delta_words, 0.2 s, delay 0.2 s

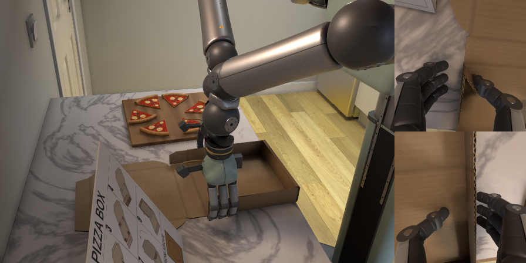R 50 645 940, -3 99 12, -24 -12 96, 43, tips 0 -27 143, 23 34 147, 0 34 146, -23 34 146. L 54 629 722, 0 100 0, -25 0 97, 40, tips 0 30 145, 23 -28 146, 0 -28 147, -23 -27 146. Base. Camera 667, 1 51 86, 100 -1 0

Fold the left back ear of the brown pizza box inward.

R down 5 tipaway 1 open 18t500481503i500500500m500499500r500500500 L right 15 down 1 near 19 tipaway 0 open 1t500500500i500500500m500500500r500500500 B500500500
